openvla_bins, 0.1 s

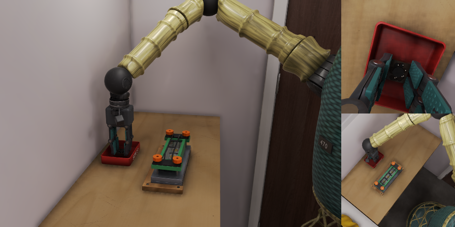R -167 115 1011, -1 94 33, -99 -6 13, 32. Camera 1364, 1 -94 -34

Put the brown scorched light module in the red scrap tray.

128 130 129 128 128 128 59
